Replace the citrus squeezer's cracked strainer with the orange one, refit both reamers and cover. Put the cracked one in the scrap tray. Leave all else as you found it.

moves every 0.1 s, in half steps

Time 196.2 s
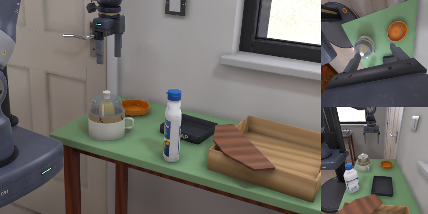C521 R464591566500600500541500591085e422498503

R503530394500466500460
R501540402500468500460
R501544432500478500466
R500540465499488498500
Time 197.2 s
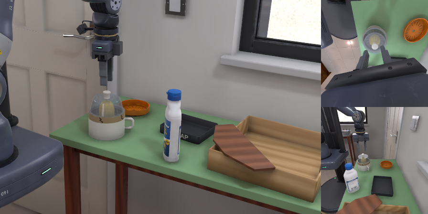C521 R464602548500600500521500598037e421495493

R498520501
R498540501
R498546501
R498542501
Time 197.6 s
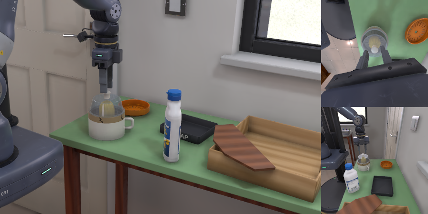C521 R464609548500600500521500598037e423496496

R500526500
R499508498
hold
R499498498500500500463
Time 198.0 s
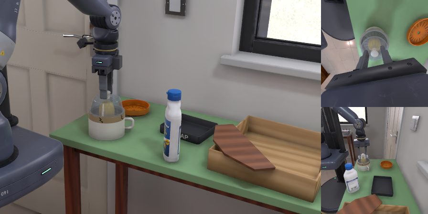C521 R464612548500600500521500598037e424497498

hold
hold
hold
hold
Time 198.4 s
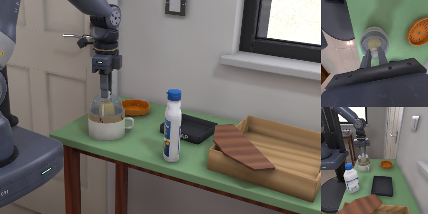C521 R464612548500600500521500598021e425497498

hold
R499496498
R499482498
R503462497
R517438493
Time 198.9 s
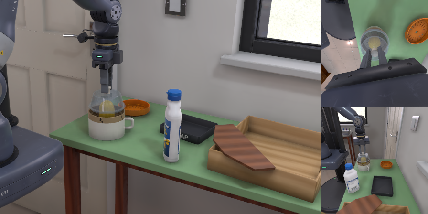C521 R464607548500600500521500598021e423496496

R533424486
R555436476
R575464468
R585498464
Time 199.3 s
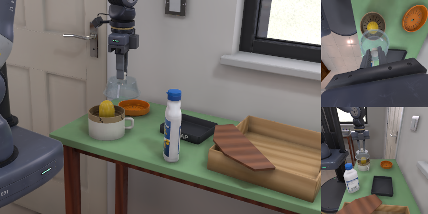C521 R478596543500600500521500598021e424495491

R583526465
R567556473
R550580479
R531594487
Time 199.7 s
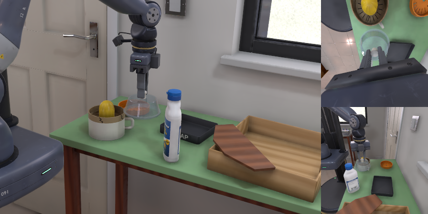C521 R491610537500600500521500598021e436500495

R516592491
R507584495500500500500
R501566497
R499548498
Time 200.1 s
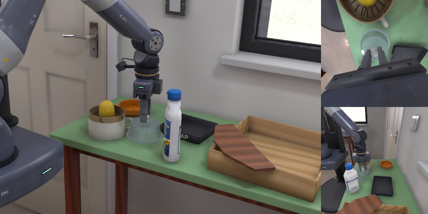C521 R493627536500600500521500598021e445507500

R499532498
R497516499
hold
hold
R497504499500500500515
